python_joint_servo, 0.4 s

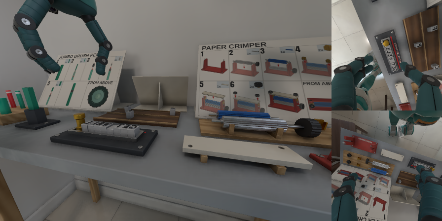R joints 7 138 68 108 -36 102 154, 321 -187 1123, 0 0 -100, 0 100 0, 126, tips 0 -75 146, 12 74 147, -12 74 147. L joints 128 67 -73 117 111 -94 -142, 425 123 953, 0 1 -100, 75 -66 -1, 59, tips 0 39 146, 12 -38 147, -12 -38 146. Torso joints 354. Base. Camera 184 -12 924, 96 -12 -26, -13 -99 0
right.servo_j([0.129, 2.415, 1.194, 1.887, -0.636, 1.784, 2.690])
right.gripper.move(0.126)
right.move_thumb(0.000, -0.075, 0.146)
right.move_index(0.012, 0.074, 0.147)
right.move_middle(-0.012, 0.074, 0.147)
left.servo_j([2.242, 1.175, -1.277, 2.048, 1.936, -1.641, -2.470])
left.gripper.move(0.059)
left.move_thumb(0.000, 0.039, 0.146)
left.move_index(0.012, -0.038, 0.147)
left.move_middle(-0.012, -0.038, 0.146)
torso.move(0.354)
base.move(0.000, 0.000, 0.000)

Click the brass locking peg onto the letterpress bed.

left.servo_j([2.250, 1.174, -1.268, 2.037, 1.948, -1.654, -2.475])
left.move_thumb(0.000, 0.038, 0.145)
left.move_middle(-0.012, -0.038, 0.147)
